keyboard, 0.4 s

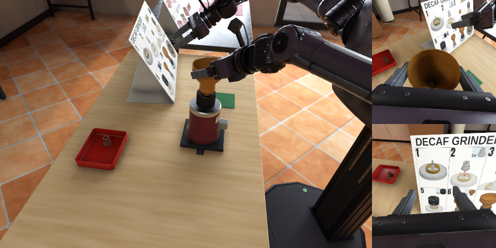R -27 410 915, -81 57 -11, -13 0 99, 76. L 72 380 664, -58 53 62, 74 2 67, 94. Base. Camera 641, 1 67 75, 100 -2 0

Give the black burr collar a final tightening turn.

L> d3 e2 x5
